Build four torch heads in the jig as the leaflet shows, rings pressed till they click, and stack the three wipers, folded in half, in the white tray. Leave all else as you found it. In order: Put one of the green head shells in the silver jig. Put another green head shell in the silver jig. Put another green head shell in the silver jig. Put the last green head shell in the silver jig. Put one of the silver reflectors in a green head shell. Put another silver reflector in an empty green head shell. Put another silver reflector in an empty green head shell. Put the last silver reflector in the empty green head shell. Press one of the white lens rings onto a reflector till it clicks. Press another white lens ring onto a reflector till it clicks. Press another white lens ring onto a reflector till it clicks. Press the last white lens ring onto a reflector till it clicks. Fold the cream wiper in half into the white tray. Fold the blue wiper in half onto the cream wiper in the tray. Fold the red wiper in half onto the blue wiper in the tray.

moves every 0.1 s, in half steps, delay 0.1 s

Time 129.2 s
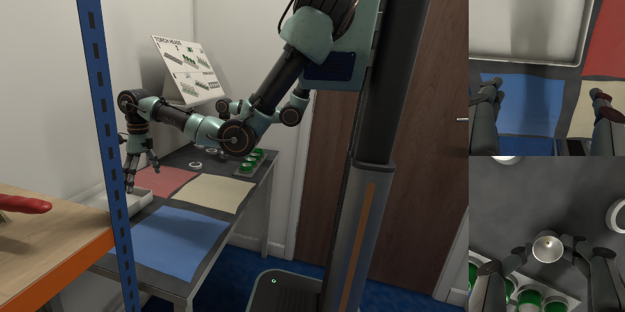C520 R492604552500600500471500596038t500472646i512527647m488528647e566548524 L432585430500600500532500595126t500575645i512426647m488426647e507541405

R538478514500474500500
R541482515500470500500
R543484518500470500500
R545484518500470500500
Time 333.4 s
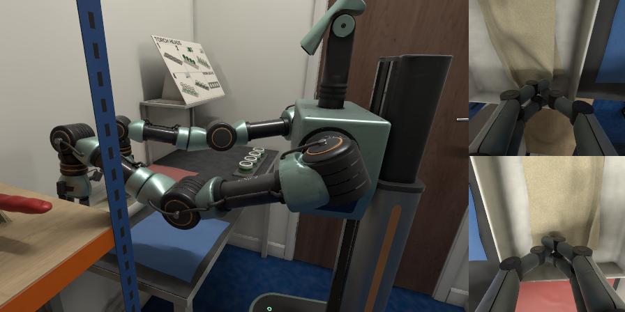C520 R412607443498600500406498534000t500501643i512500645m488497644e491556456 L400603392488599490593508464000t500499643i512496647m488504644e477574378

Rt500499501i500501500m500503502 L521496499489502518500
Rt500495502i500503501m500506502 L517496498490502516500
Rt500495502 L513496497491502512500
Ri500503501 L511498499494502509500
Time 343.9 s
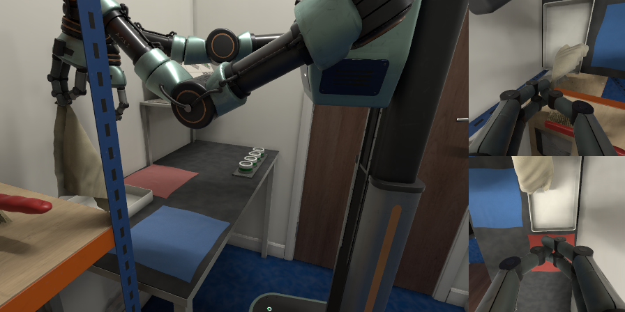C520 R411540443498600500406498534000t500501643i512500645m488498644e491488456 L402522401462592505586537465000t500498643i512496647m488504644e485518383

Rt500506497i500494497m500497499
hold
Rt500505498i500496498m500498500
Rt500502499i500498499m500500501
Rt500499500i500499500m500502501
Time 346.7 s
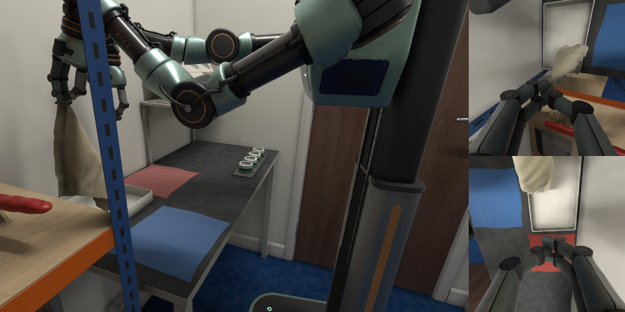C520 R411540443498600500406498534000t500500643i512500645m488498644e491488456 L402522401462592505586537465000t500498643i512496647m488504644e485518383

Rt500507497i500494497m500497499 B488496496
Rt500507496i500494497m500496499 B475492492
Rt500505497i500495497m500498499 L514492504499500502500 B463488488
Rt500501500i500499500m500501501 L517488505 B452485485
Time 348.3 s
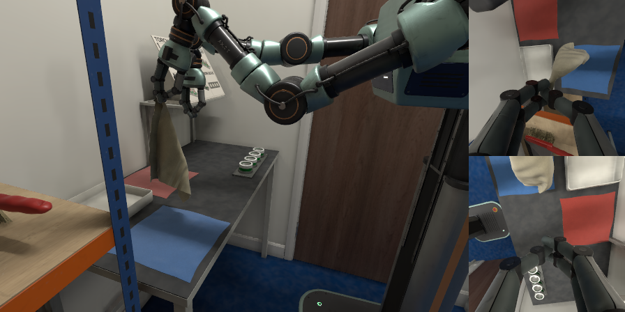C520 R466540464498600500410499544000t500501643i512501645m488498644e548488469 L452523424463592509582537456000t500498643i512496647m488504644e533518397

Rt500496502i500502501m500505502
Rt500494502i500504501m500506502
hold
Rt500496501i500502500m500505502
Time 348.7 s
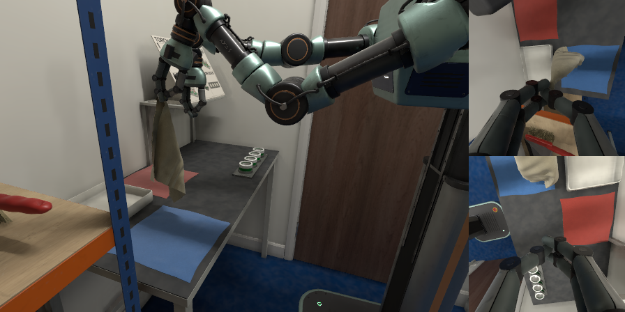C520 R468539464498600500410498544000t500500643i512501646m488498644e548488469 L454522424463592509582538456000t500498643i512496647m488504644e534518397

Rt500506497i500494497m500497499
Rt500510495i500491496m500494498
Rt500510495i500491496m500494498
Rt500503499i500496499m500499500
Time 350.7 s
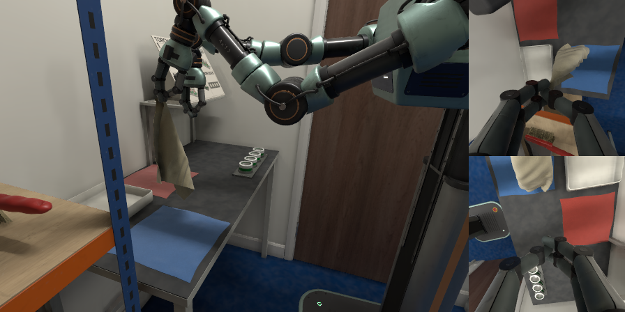C520 R467540464498600500410498544000t500501643i512501645m488498643e548488469 L454522424463592509582537456000t500498643i512496647m488504644e534518397

Rt500508496i500493497m500496498
Rt500506497i500494497m500497499
Rt500502499i500497499m500500501
Rt500501499i500498499m500501501
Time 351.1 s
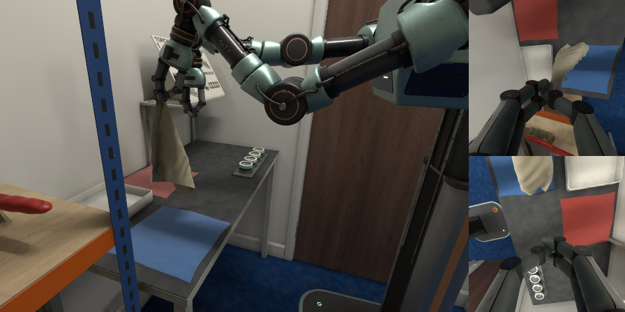C520 R467540464498600500410498544000t500501643i512500645m488497643e548488469 L454522424463592509582537456000t500498643i512496647m488504644e534518397

Rt500499500i500499500m500502501
Rt500498501i500501500m500503501
Rt500501499i500498499m500501500
Rt500503498i500497498m500499500
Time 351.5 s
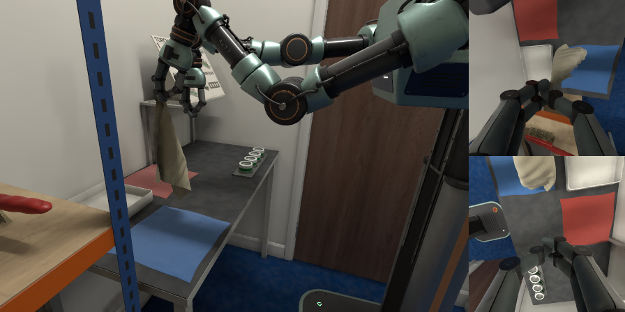C520 R467540464498600500410498544000t500500643i512501645m488498644e548488469 L454522424463592509582537456000t500498643i512496647m488504644e534518397

Rt500504498i500495498
Rt500507497i500494497m500497499
Rt500506497m500498499
Rt500501499i500499499m500501500
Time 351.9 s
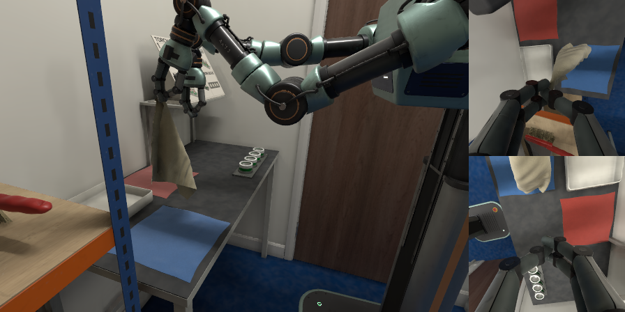C520 R467540464498600500410498544000t500501643i512500645m488497644e548488469 L454522424463592509582537456000t500498643i512496647m488504644e534518397

Rt500497501i500501500m500504502
Rt500501500i500499499m500502501
Rt500507496i500493496m500496498
Ri500493497m500497499
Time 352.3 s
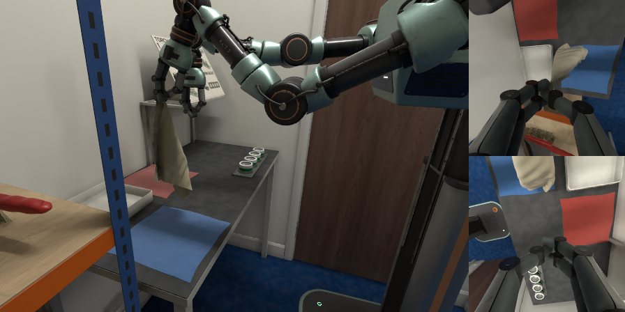C520 R467540464498600500410498544000t500500643i512501645m488498644e548488469 L454522424463592509582537456000t500498643i512496647m488504644e534518397

Rt500503499i500497499m500499500
Rt500505497i500495498m500498499
Rt500502499i500498499m500501500
Rt500498501i500501500m500503502
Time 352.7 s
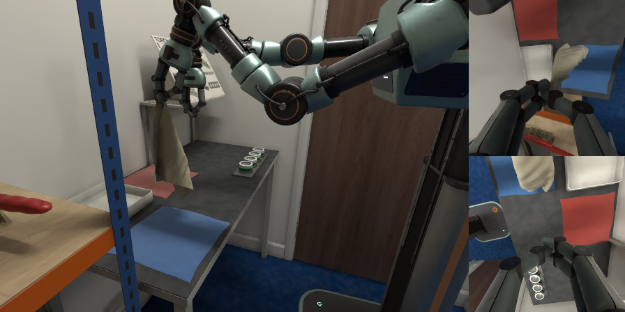C520 R467540464498600500410498544000t500501643i512501645m488498644e548488469 L454522424463592509582537456000t500498643i512496647m488504644e534518397

Rt500501500i500498499m500501501
Rt500502498i500497498m500499500
Rt500499500i500499499m500502501
Rt500498501i500501500m500504502
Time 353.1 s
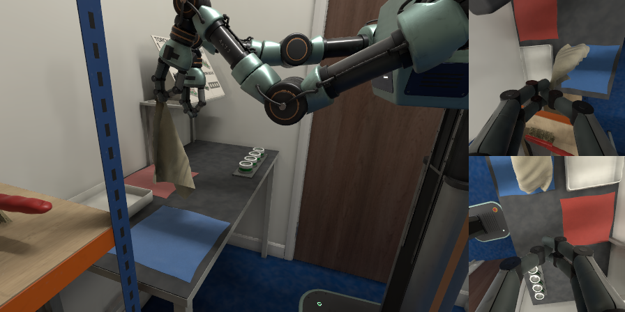C520 R467540464498600500410498544000t500501643i512501645m488498644e548488469 L454522424463592509582537456000t500498643i512496647m488504644e534518397

Rt500506497i500494498m500497499
Rt500507496i500493497m500497498
Rt500502499i500497499m500501500
Rt500498501i500501500m500504502
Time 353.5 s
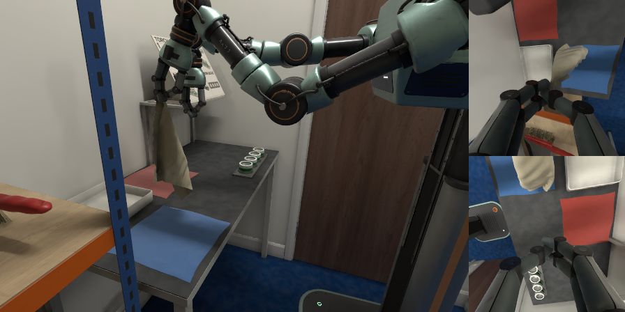C520 R467540464498600500410498544000t500501643i512500645m488497644e548488469 L454522424463592509582537456000t500498643i512496647m488504644e534518397

Rt500501499i500498499m500501501
Rt500502498
Rt500502499
Rt500504498i500496498m500499500
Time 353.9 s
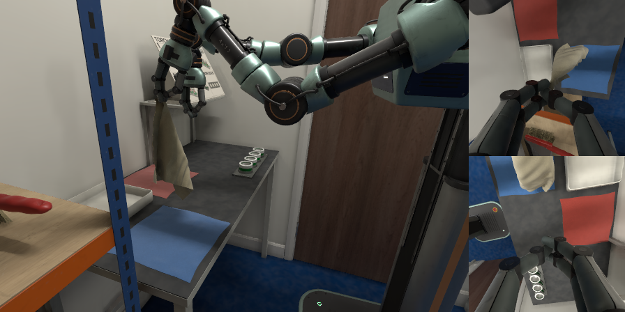C520 R467540464498600500410498544000t500500643i512501645m488498644e548488469 L454522424463592509582537456000t500498643i512496647m488504644e534518397

Rt500506497i500494497m500497499
Rt500503498i500496498m500499500
Rt500502499i500498499m500501500
Rt500501499
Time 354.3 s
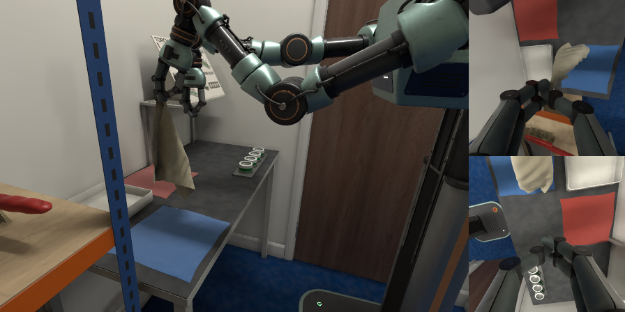C520 R467540464498600500410498544000t500500643i512500645m488497644e548488469 L454522424463592509582537456000t500498643i512496647m488504644e534518397

Rt500502499i500498499
Rt500505497i500495497m500498499
Rt500508496i500493496m500496498
hold
Rt500508495m500496498
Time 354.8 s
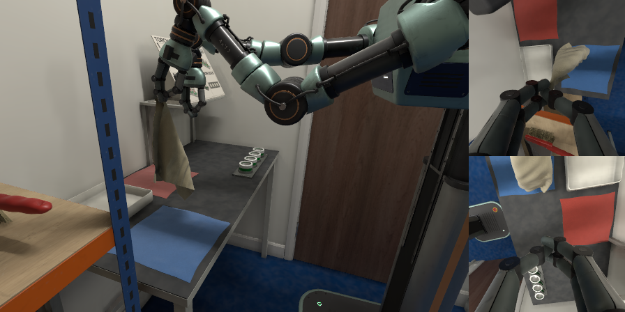C520 R467540464498600500410498544000t500501642i512500645m488497643e548488469 L454522424463592509582537456000t500498643i512496647m488504644e534518397

Rt500507496i500494497m500497499
Rt500506497
Rt500507496
Rt500506497
Rt500505497i500496498m500499499
hold
Rt500505498
Rt500501499i500499499m500501501
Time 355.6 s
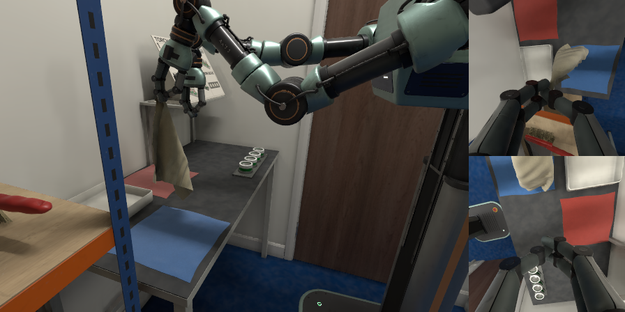C520 R467540464498600500410498544000t500501643i512500645m488498643e548488469 L454522424463592509582537456000t500498643i512496647m488504644e534518397

R510500501498500501500t500490502i500509501m500512503 L504498501502496501500
R512504503495500503500t500480502i500517501m500522503 L504498501504492499500
R513508506491498502500t500479503i500518502m500521503 L505498503505490497500
R513510506489498503500t500476504i500520502 L505498503507486496500
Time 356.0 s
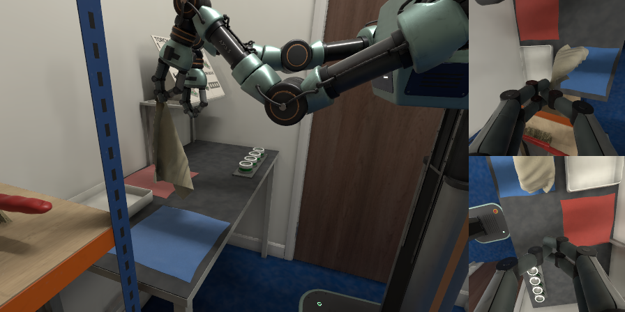C520 R468541464497600497410498544000t500497641i512507645m488501642e549493469 L454522425463592510584538460000t500498643i512496647m488504644e534518397

R514512508486498505500i500512501m500515502 L505498503510482494500
R516514509486498505500m500508501 L505498503512480495500
R516514509484496504500 L505498503512480495500
R517514507484496504500 L505498503510480494500
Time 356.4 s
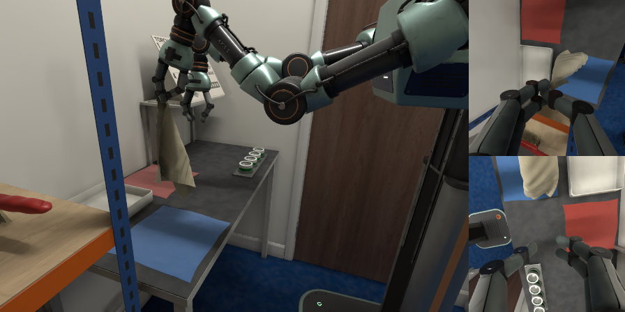C520 R470544466494599487409500542029t500476645i512522646m488522646e551502470 L454522426465593512589537475000t500498643i512496647m488504644e533518397

R516514509486498505500 L505498503510482494500
R514514508486498507500 L505498505512480495500
R514514508484498506500 L505498503511480497500
R514514508484498504500 L505498503509480496500
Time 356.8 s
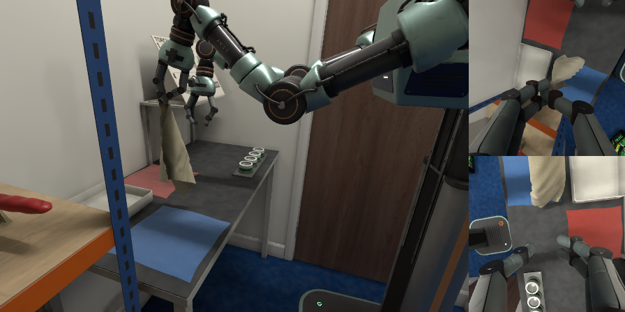C520 R473547467490597476408501540030t500476645i512523646m488523647e555511473 L455523427467593514594534491000t500498643i512496647m488504644e533517397

R514514508484496504500 L505498503510480494500
R514514508484496504500 L505498505512480495500
R515514506486498505500 L505498503512482495500
R515514506486498505500 L505500503512482495500
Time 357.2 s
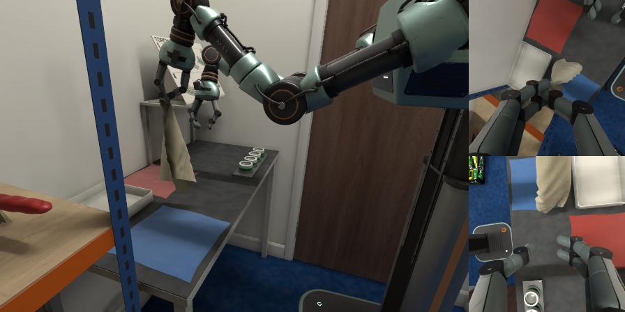C520 R475550469488593465407503538030t500476645i512523646m488523647e558517477 L456523428468593517595531508000t500498643i512497647m488504644e533518396

R515514506484498506500 L505500503512480495500
R514514508484498506500 L505498503510480494500
R514516508484498504500 L505498503509480496500i500521487
R514514508484496504500 L505498503511480497500t500480485i500518489
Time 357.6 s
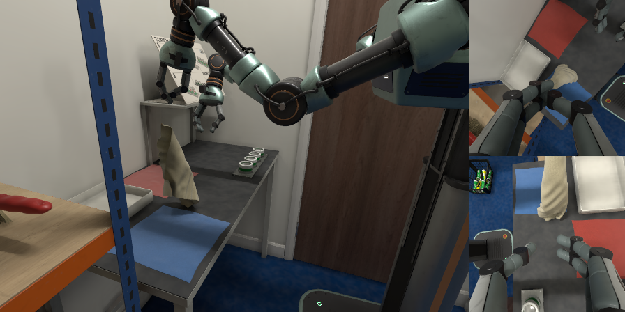C520 R478554470485588454407503536030t500476645i512523646m488523647e562523481 L456523429469593520593526525000t500496642i512502645m488505644e533518396

R515514506486496505500 L505500503512482495500
R513514506486498505500 L505500503510480494500t500509504i500494502m500491503
R513514506486498505500 L505500503510480494500t500509504
R513514506486498505500 L507498506510480492500
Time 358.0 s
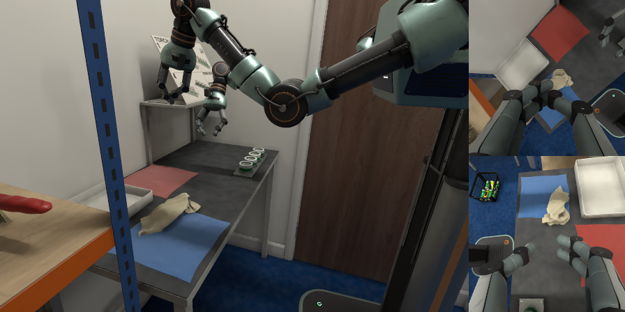C520 R480557471484582445406504534030t500476645i512523646m488523647e565526485 L457523430469592523589520540000t500498643i512500645m488504644e533519395

R512514503486500505500 L507498506510480492500
R508514500488502505500 L505498505510480492500
R509514498490502506500 L505500505510478492500
R509514498490502506500 L505498503511478490500
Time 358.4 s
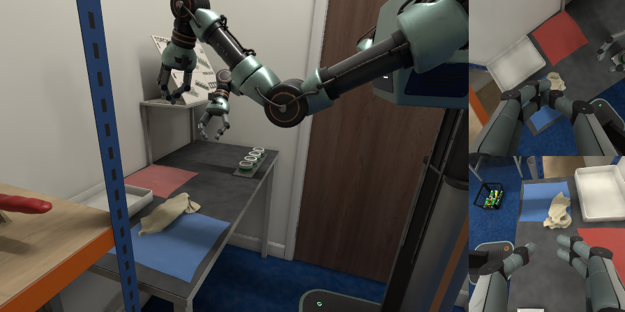C520 R482561472481576437406504533030t500476645i512523646m488523647e569530488 L457523431471592525583511555000t500498643i512498646m488502644e533519395

R509512498490502506500 L507498506511480490500
R509514498491500504500 L507498506511480490500
R507514498491500504500 L507500506511478490500
R507514498490502506500 L505500505509478490500
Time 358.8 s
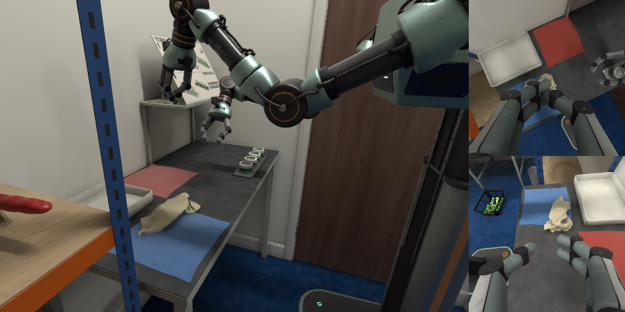C520 R483564472478570432406503534030t500476645i512523646m488523647e572533489 L458523433473592528573500568000t500498643i512498646m488502644e533519395

R509514498490502506500 L505500505508480492500
R509514498491502504500 L507498506510480492500
R509514498491502504500 L507498506511480490500
R507514498490502506500 L507498506511478490500
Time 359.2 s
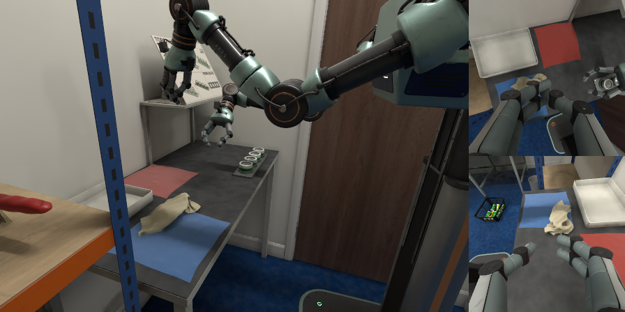C520 R484567471475564428406503535030t500476645i512523646m488523647e575536490 L459524434475592531561490579000t500498643i512498646m488502644e533519395

R507514498490502506500 L507498506511478490500
R507514498490502506500 L507500506509480490500
R509514498490502506500 L505500505509480490500
R509514498491502504500 L505498505511478490500
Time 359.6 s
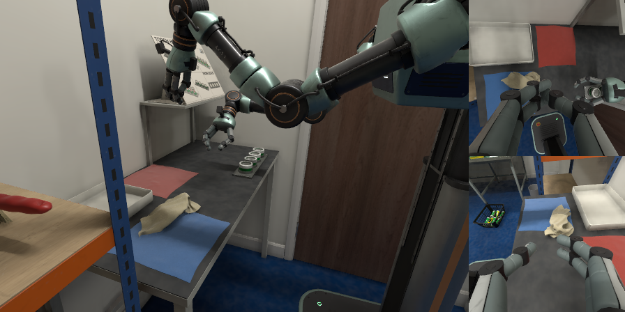C520 R485571471471558424407501536030t500476645i512523646m488523647e578538491 L460524436477591534547480586000t500498643i512498646m488502644e533519395

R509514498491502504500 L507498504511478490500
R507512498490502506500 L507500504510480492500
R507514496490500506500 L507500506508480492500
R507514496491502504500 L507500506509478490500
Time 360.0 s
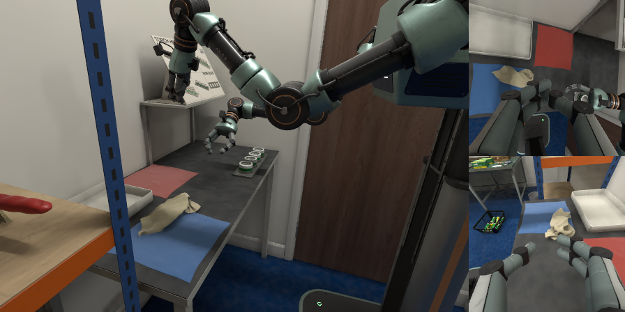C520 R486574471469551420407501537030t500476645i512523646m488523647e581539492 L461524437477590537531471591000t500498643i512498646m488502644e534520394

R509514498491502504500 L507500506511478490500
R509514498492502506500 L505500505511480490500
R507514498492502506500 L505498505511478490500
R507514498491502504500 L505498505510480492500
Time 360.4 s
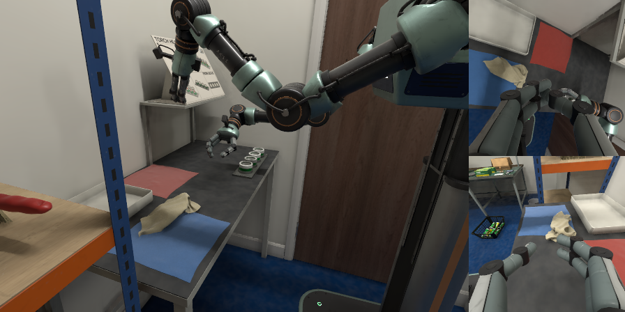C520 R487577470466544417408500538030t500476645i512523646m488523647e582541493 L462525439477589540513462592000t500498643i512498646m488502644e534521394

R507514498491502504500 L507502506508482492500
R507514498493500504500 L507504504506486493500
R505512497495500503500 L505506503505488495500
R503510497495500503500 L504510501505492497500
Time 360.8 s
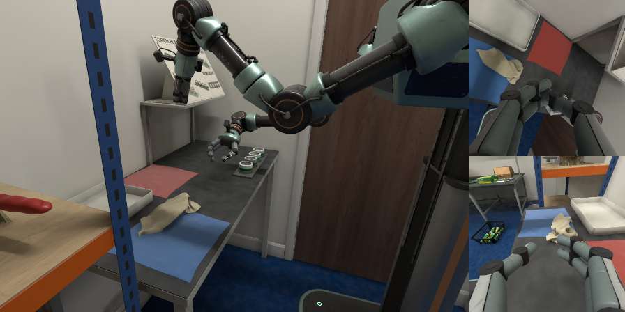C520 R488581470464538415408500539030t500476645i512523646m488523647e583541494 L462525440477588542499457590000t500498643i512498646m488502644e535522395

R503512497 L502514499
R501512496 L501516498
R501510496498500501500 L502516499
R503512497 L502516499
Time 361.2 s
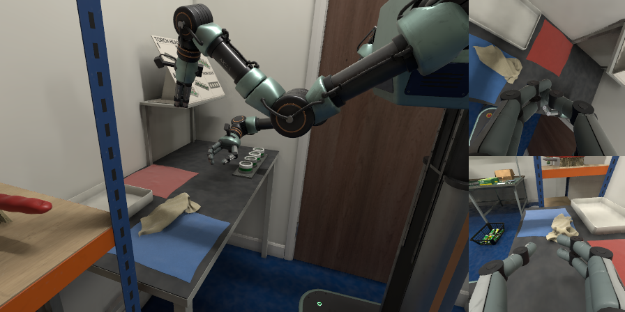C520 R488584469464536414408500539030t500476645i512523646m488523647e582540494 L462529441476587543497455589000t500498643i512498646m488502644e537524394

R502512499 L502516499
R502510499 L502514499
R501508498 L502512499
R501504496498500501500 L502508499
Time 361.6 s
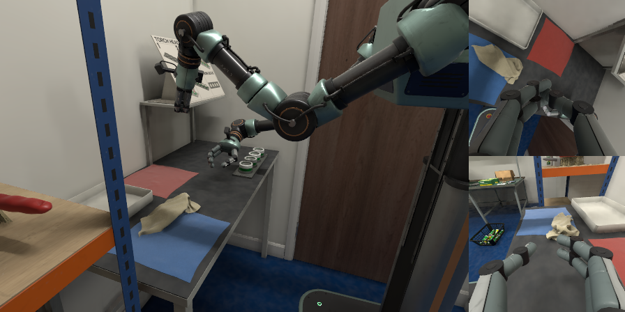C520 R488587469464535414408500539030t500476645i512523646m488523647e580539494 L462532441476587543497455589000t500498643i512498646m488502644e538526394

R503502497 L502506499
L502502499
hold
hold
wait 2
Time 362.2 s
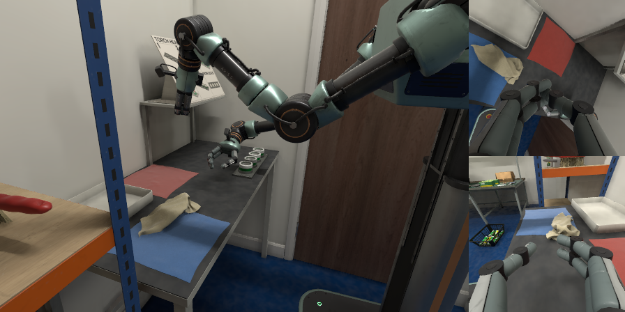C520 R488588469464534413408500539030t500476645i512523646m488523647e579538495 L462534441476587543497455589000t500498643i512498646m488502644e539527394

R501498498
hold
R501496498
hold
hold
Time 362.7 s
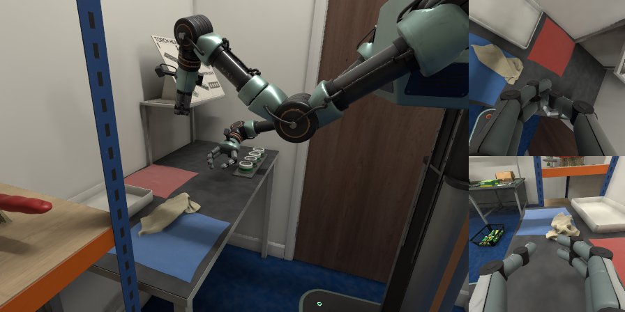C520 R488588469464534413408500539030t500476645i512523646m488523647e579538495 L462534441476587543497455589000t500498643i512498646m488502644e539527394

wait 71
B501500500
B508500500
B521500501
B532501501
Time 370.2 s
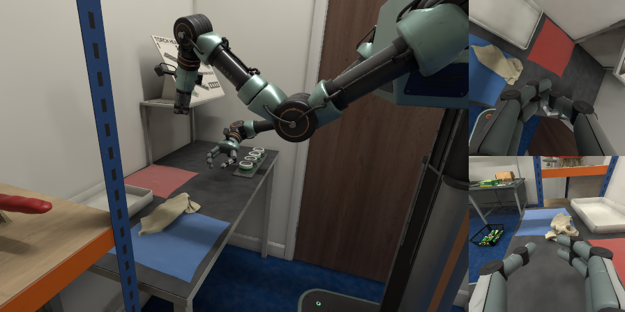C520 R487587469464534413408500539030t500476645i512523646m488523647e578538495 L461533441476587543497455589000t500498643i512498646m488502644e538527394

B536501501
B529500501
B516500501
hold
